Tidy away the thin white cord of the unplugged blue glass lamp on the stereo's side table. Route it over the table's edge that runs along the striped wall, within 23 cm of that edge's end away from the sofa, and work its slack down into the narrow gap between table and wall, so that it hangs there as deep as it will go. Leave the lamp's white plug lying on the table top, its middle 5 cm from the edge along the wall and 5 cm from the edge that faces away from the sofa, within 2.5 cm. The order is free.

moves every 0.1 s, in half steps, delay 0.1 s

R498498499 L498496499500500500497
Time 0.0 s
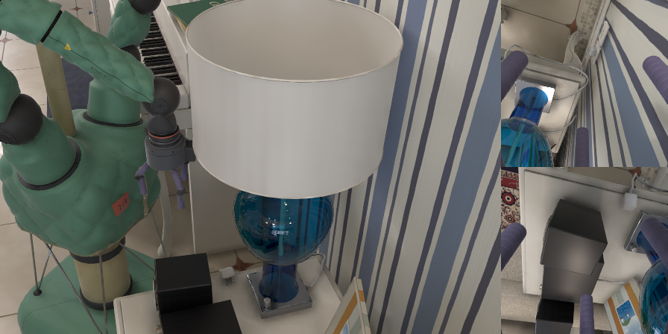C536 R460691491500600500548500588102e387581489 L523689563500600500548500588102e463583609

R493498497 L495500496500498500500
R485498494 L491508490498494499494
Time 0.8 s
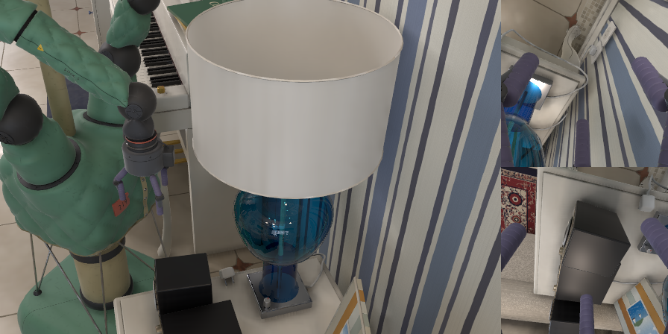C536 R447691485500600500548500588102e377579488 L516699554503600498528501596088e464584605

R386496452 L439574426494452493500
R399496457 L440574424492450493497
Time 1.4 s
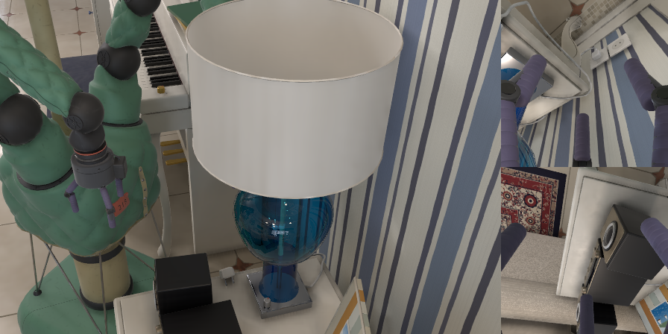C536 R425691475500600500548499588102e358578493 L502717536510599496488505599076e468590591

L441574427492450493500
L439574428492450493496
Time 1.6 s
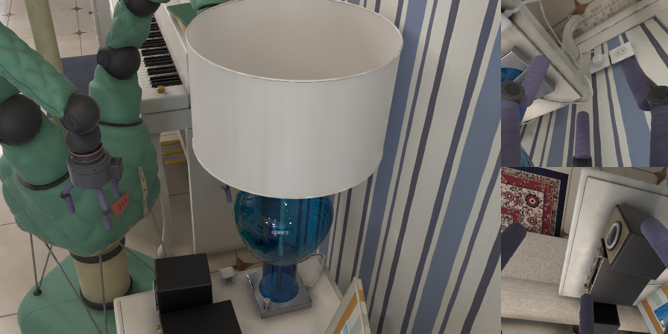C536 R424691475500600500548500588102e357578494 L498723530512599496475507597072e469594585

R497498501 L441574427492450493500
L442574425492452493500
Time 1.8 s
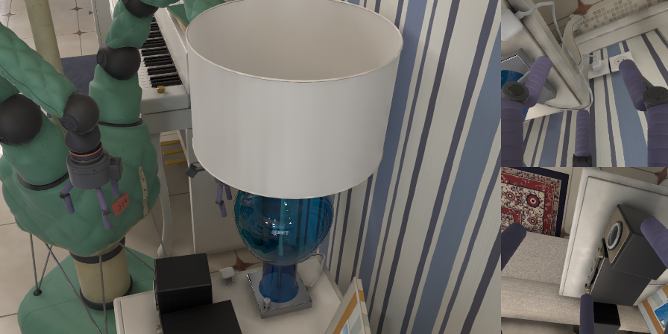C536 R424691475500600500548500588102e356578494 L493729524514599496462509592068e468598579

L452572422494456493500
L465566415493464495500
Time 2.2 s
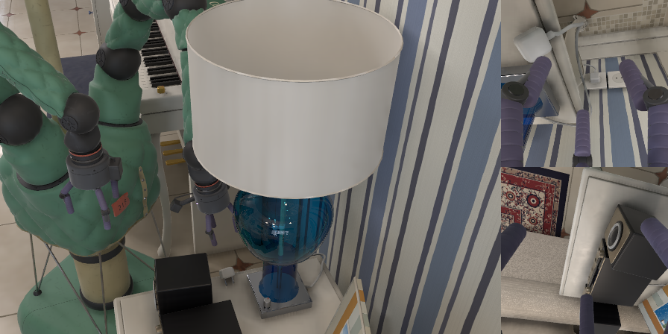C536 R424691475500600500548500588102e356578494 L486741511518598497442513581068e466609565

L513530425
L512518442
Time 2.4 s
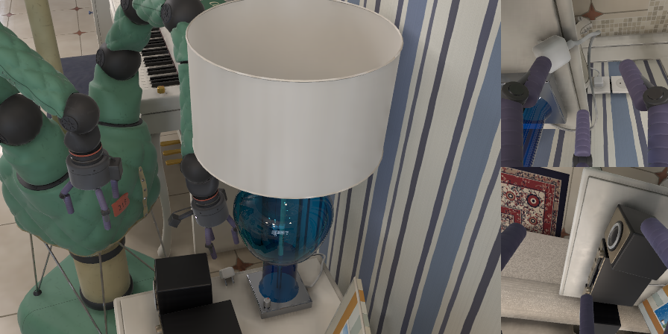C536 R424691475500600500548500588102e356578494 L486745504519598498439514578068e465614558

L508510464
hold
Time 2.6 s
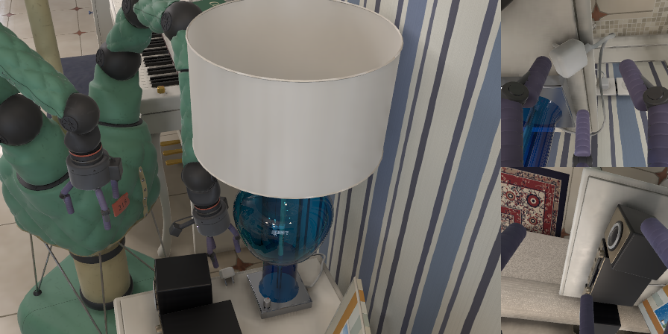C536 R424691474500600500548500588102e356578494 L487747500519598498439514578068e466617554

hold
L501498498
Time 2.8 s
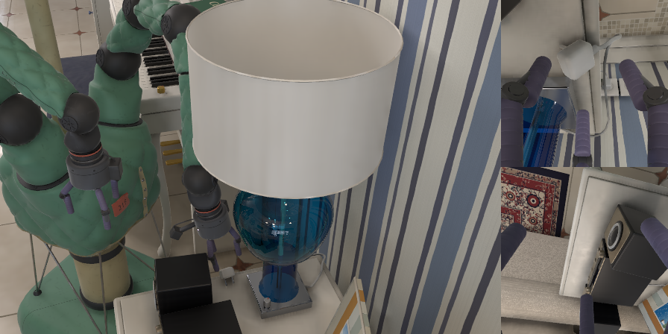C536 R424691475500600500548500588102e356578494 L487747498519598498439514578068e466618553

hold
hold
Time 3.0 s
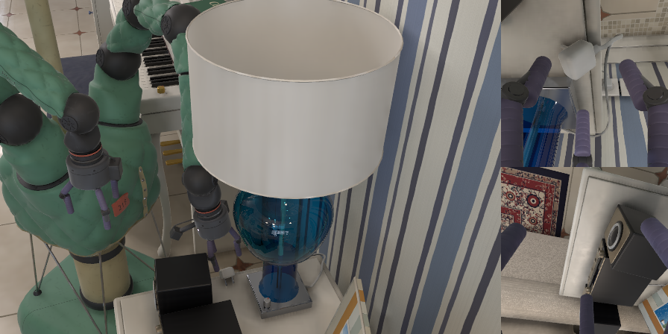C536 R424691475500600500548500588102e356578494 L488747498519598497439514578068e466618553

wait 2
R499496504
R499494504 L500494504
hold
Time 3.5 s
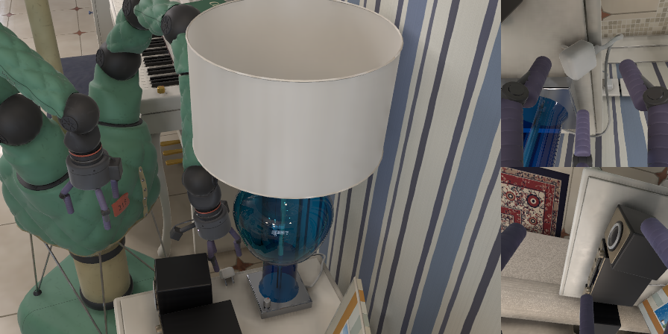C536 R424691475500600500548500588102e356578494 L488747498519598497439514578068e466618552

R499494504
hold
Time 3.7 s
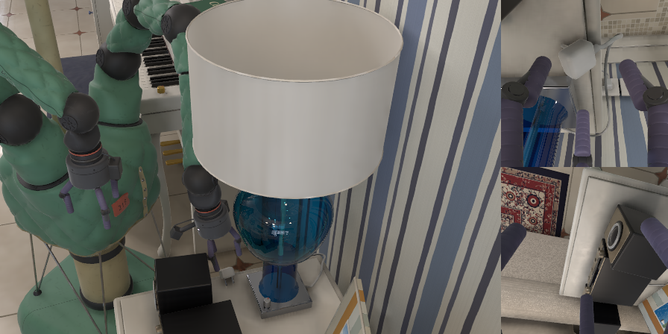C536 R424691475500600500548500588102e356578494 L488747498519598497439514578068e466618553

hold
L502506501500500500497
L503516499
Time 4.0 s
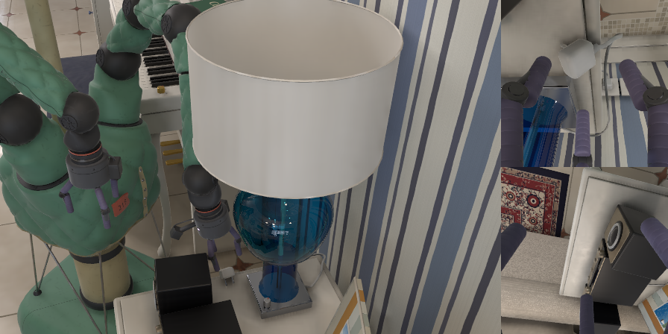C536 R424691475500600500548500588102e356578494 L488747498519598497439514578068e466618553

L506534496
L509546493
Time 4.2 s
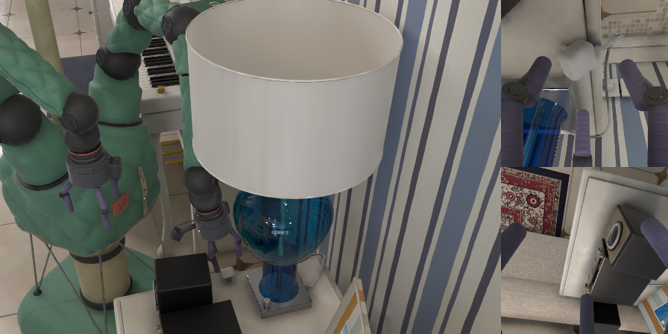C536 R424691475500600500548500588102e356578494 L488748498519598497439514578068e466619552

L510556491
L510556491
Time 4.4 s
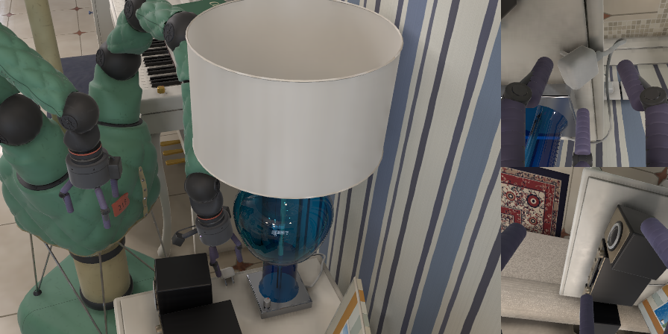C536 R424691475500600500548500588102e356578494 L489753497519598497439514578065e467622551

L509548493498502499500
L506538496e515532484
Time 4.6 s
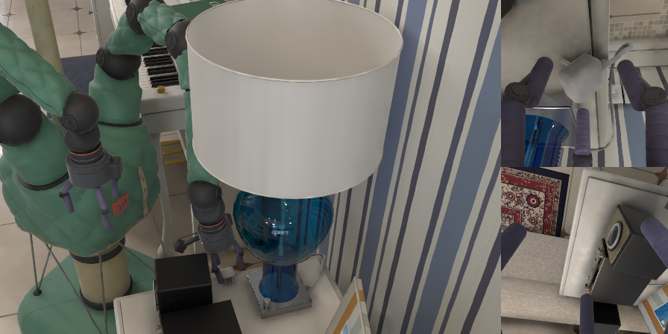C536 R424691475500600500548500588102e356578494 L490757496519598498439514578065e468626549

L505522498e513518488
L503510499498500499497e508514490
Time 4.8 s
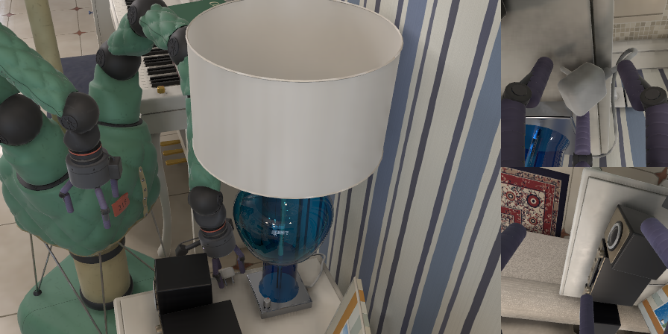C536 R424691475500600500548500588102e356578494 L490760496519598497439514578065e469629548

hold
L499498502500500500460
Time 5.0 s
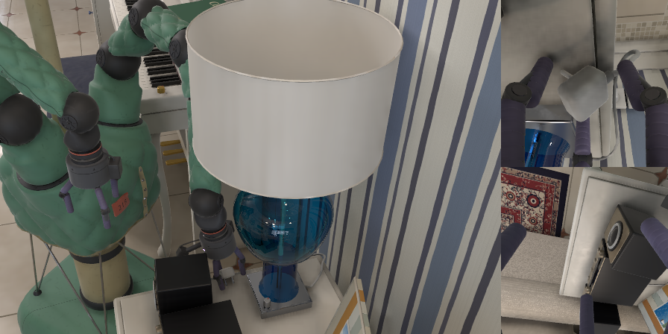C536 R424691475500600500548500588102e356577494 L491761496519598497439515578065e470630547

L499498502500500500460
L499496502500500500460
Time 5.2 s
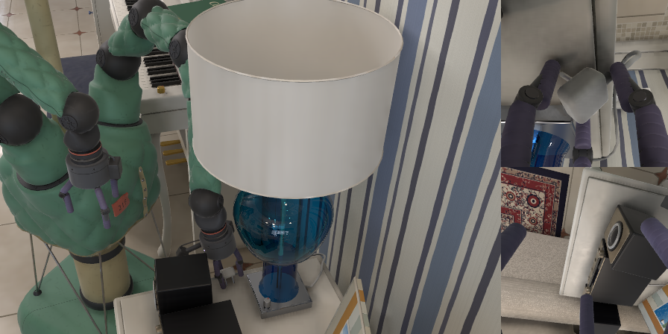C536 R424691475500600500548500588102e356578494 L491762496519598497439514578043e470630547

L500498500500500500460
hold
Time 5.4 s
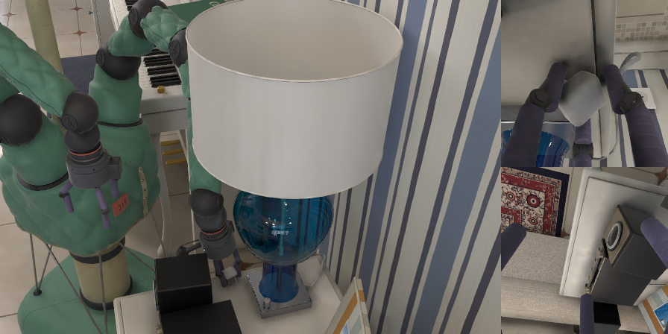C536 R424691475500600500548500588102e356578494 L491761496519598497439514578040e470630547

hold
hold
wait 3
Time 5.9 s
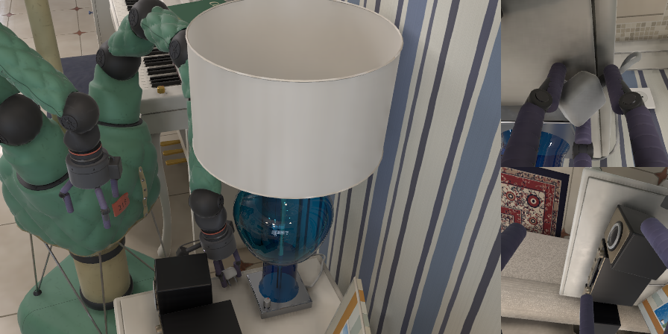C536 R424691475500600500548500588102e356578494 L491761496519598497439514578039e470630547

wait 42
L499488504
L498474506
L500454511498504499500
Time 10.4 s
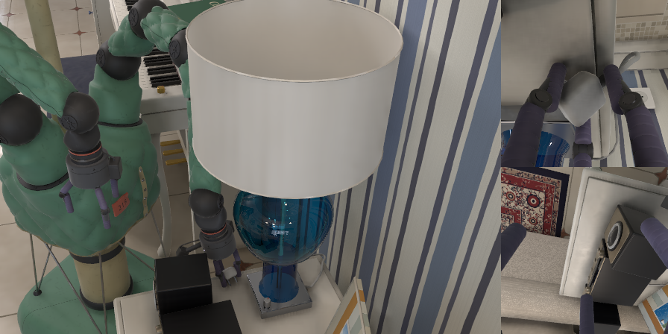C536 R424691475500600500548500588102e356578494 L491761496519598497439514578039e470630547

L505438519500508500500
L516444535501520498500
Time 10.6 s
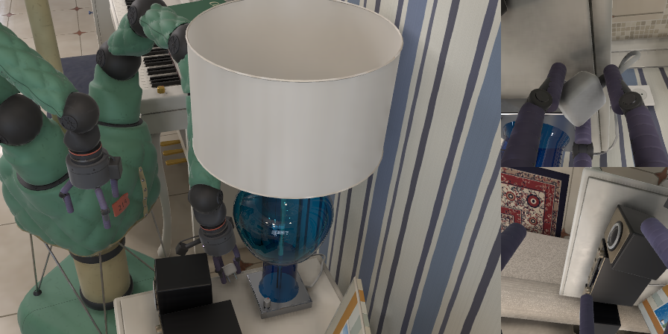C536 R424691475500600500548500588102e356578494 L491758497519598496440515579039e469628548

L528458548501532498500
L537476558501542496500
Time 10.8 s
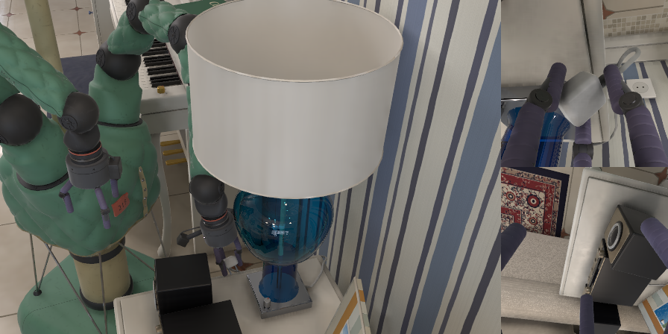C536 R424691475500600500548500588102e356578494 L492753499520598496445515582039e469623551

L542486562501546496500
L544492563501548496500
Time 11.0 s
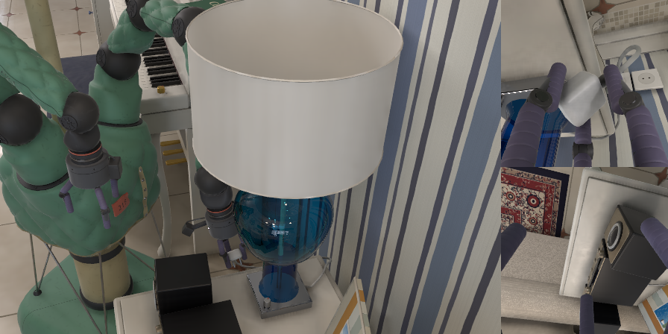C536 R424691475500600500548500588102e356578494 L495751504520598494455515588039e471621556

L544494563502550494500
L548494558502550494500
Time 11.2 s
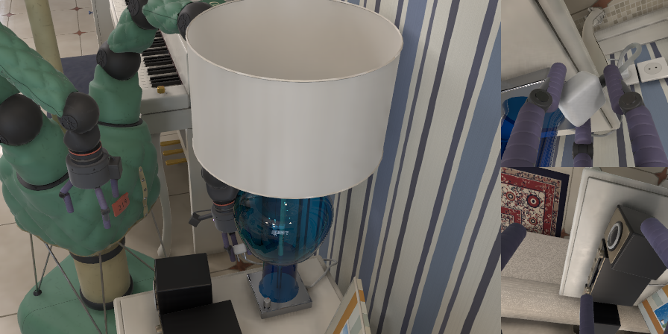C536 R424691475500600500548500588102e356578494 L499751509520598491467515593039e474619560

L547496556504550495500
L549498550504550495500
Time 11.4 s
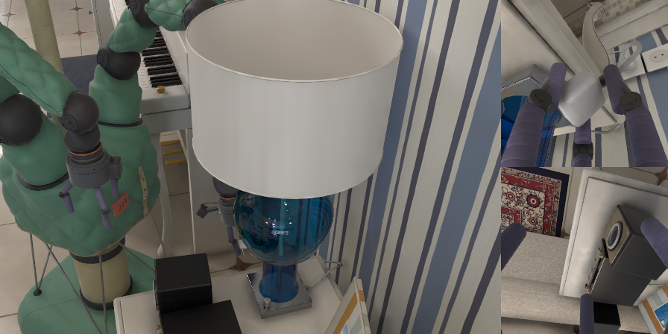C536 R424691475500600500548500588102e356578494 L502751513520597489481515597039e476618565

L551500544504550495500
L551502540506548496500
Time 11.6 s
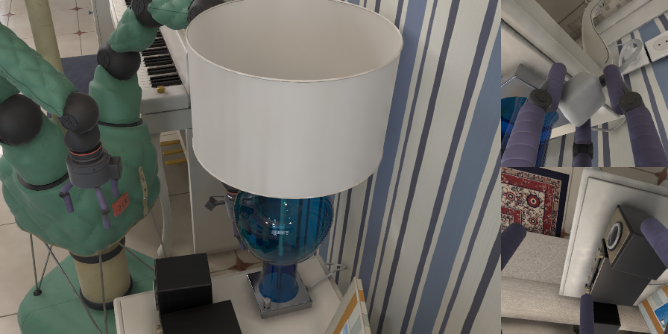C536 R424691475500600500548500588102e356578494 L506751517519597488495514599039e479618569

L553500534506548496500
L554502531506550496500
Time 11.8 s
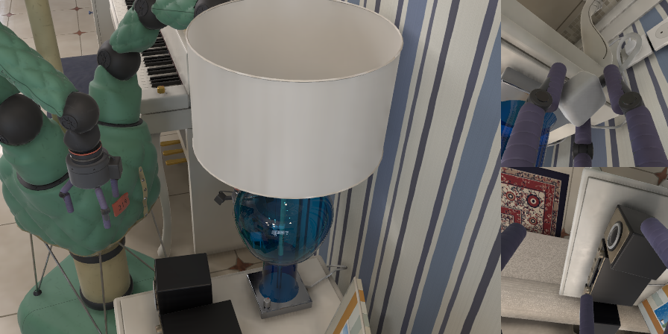C536 R424691475500600500548500588102e356578494 L510751520518597486509512599039e482618572

L556502527507550494500
L557504523507550494500
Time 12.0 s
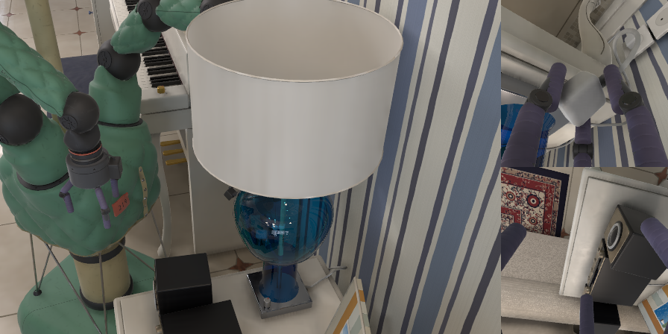C536 R424691475500600500548500588102e356578494 L515752522517597486522510597039e485618574

L556504521507550494500
L557506519509550495500
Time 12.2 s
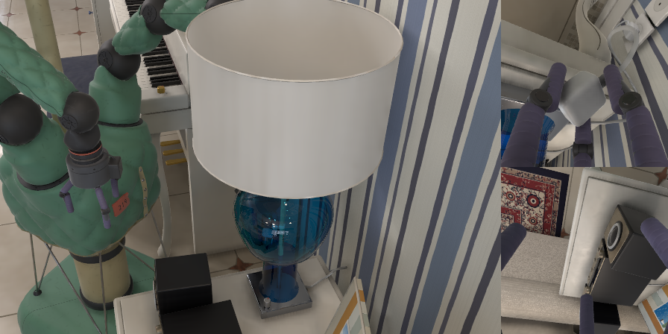C536 R424691475500600500548500588102e356578494 L519752524517597485535508593039e488619575

L560506518509550495500
L560506518509550495500
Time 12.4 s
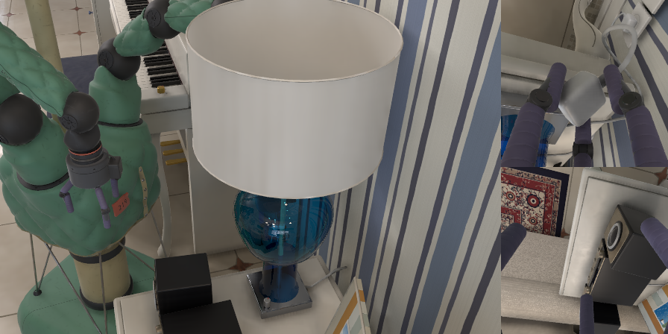C536 R424691475500600500548500588102e356578494 L524753525516598485548506588039e491620576

L558506517507550494500
L559506515507550494500
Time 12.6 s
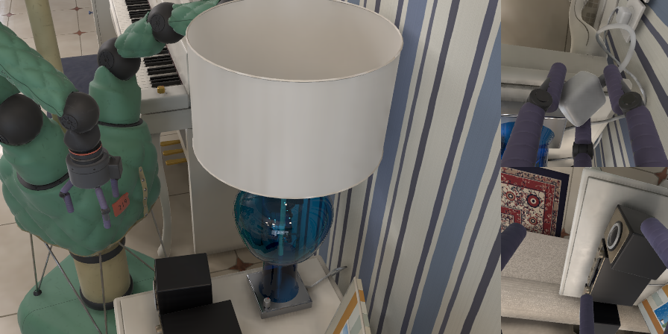C536 R424691475500600500548500588102e356578494 L529754527515598485560503580039e493621577

L559506513507550494500
L562506508507548494500
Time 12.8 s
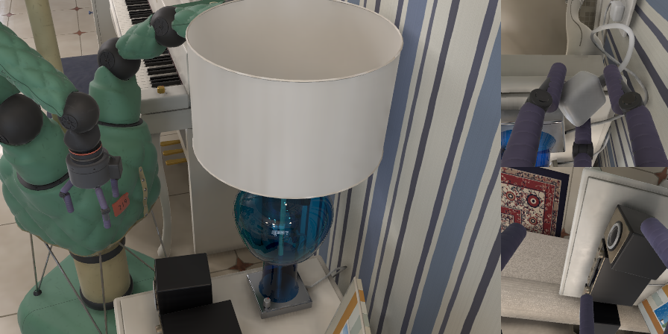C536 R424691475500600500548500588102e356578494 L534755528514598485570501571039e495623578

L564508498503548493500
L564512481499546491500
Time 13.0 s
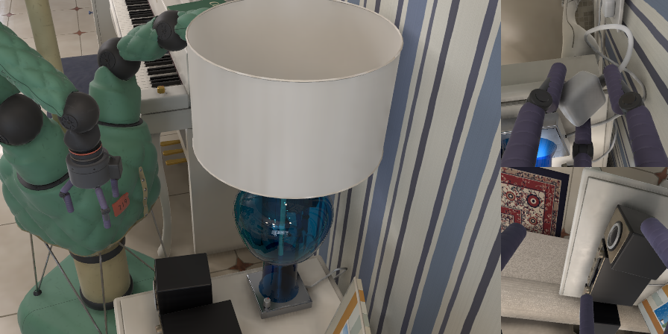C536 R424691475500600500548500588102e356578494 L539755528513598485579499561039e497625579

L564514465495542491500
L554512463495534491500
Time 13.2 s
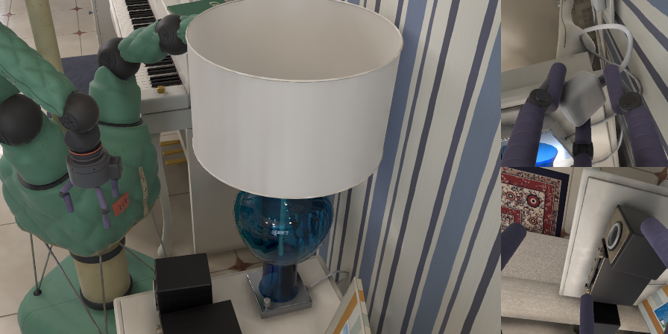C536 R424691475500600500548500588102e356578494 L544757527513598483586497551039e499628579

L540508471494526493500
L523502481
